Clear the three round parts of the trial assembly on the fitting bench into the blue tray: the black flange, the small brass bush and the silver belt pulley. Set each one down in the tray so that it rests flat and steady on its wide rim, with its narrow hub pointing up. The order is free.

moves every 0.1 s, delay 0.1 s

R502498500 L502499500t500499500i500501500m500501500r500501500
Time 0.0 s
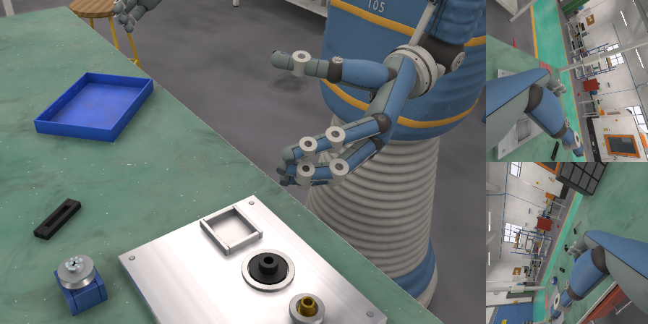C536 R435596568524497403412542477154t526483696i537667699m507668700r478668694e479488649 L517585402400496492494462592154t526517696i537333699m507332700r478331694e598477438

R504498504 L497501498499501498500t500491502i500509501m500509500r500509500
R507497509 L489503495499503496500t500488501i500513501m500512500r500512500
R513496519 L481505492497506491500t500485501i500513500m500512500r500512500
R519494529 L476507490495508486500t500488500i500512500m500512500r500512500
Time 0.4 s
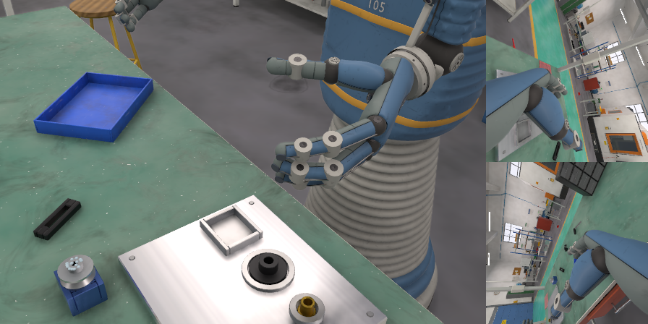C536 R436596570524497403412543477154t526483696i537667699m507668700r478668694e479487649 L515586401400498494495463593137t527506698i537345700m507343700r478342694e598477439

R523493536e508495512 L475506489494510482500t500488500i500512500m500512500r500512500e491485526
R525492539e507496511 L475505489493511481500t500488500i500513500m500512500r500512500e491484529
R523493535 L476504489492511480500t500488500i500512500m500512500r500512500
R519495527 L476505489491511480500t500489500i500512500m500512500r500512500
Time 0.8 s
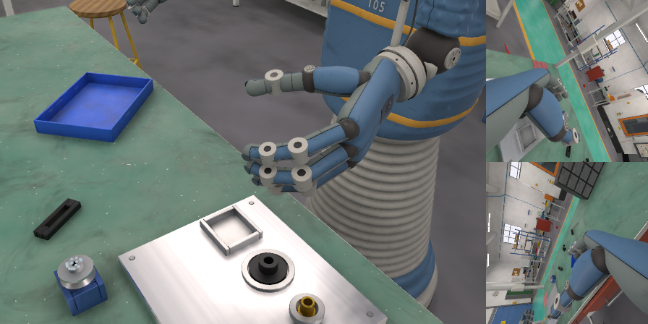C536 R443594582522497403412543479154t526483696i537667698m507668700r478668694e483484653 L505590398402517507501470595105t527490698i537362700m507358700r478357694e597473445

R512496517 L475505489491511480500t500490500i500512500m500512500r500512500
R507497508 L475505489490511480500t500491500i500505500m500512500r500512500
L475505489490511481500t500492500i500505500m500505500r500505500
R502498500 L475504490489511482500t500498500m500504500r500504500e482501518
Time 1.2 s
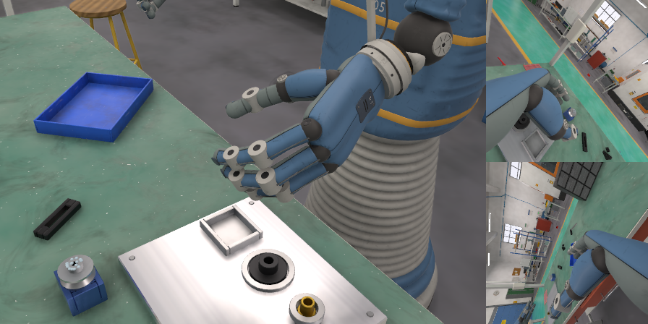C536 R447593588523497403412543478154t526483696i537667698m507668700r478668694e485483656 L496594396410540518510479597079t527478698i537373700m507373700r478373694e595470451

L474504491489512483500t500498500e481504515
L474504491488512483500e481507511
L474505491487512484500t500493500i500504500m500503500e482509506
L474505492487513484500t500498500i500502500m500501500e483511502
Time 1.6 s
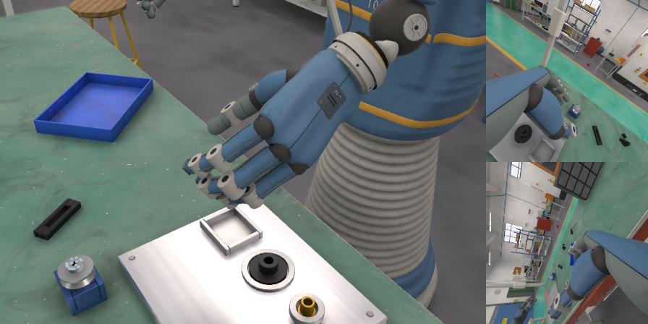C536 R447593588524497403412543477154t526483696i537667698m507668700r478668694e485484656 L487597393424560525522488597073t527475698i537376700m507376700r478375694e592470454

L474506492487513485500t500501500i500499500e483513498
L473506492487513486500i500498500m500499500
L473506492486513487500t500501500
L473506493486514487500
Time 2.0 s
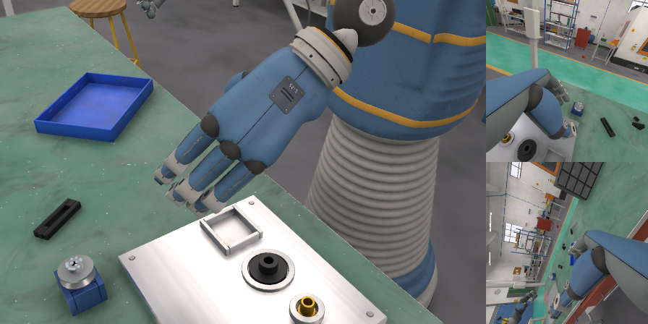C536 R447593588524497403412543477154t526483696i537667698m507668700r478668694e485484656 L478601390441576527537496593072t527474698i537377700m507377700r478375694e589473453

L474506494486514488500
L474506493486514489500
L474507494486515490500
L474507494486515490500
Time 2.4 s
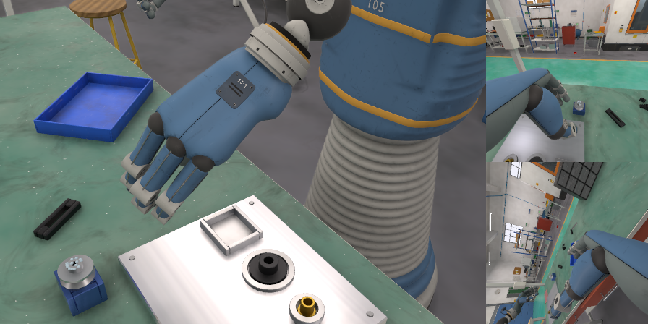C536 R447593588524497403412543477154t526483696i537667698m507668700r478668694e485484656 L470605388459589522553503585072t527474698i537377700m507376700r478375694e590478444

L474507493486516491500
L475506493486516492500
L475506493486516492500
L476506494486516493500
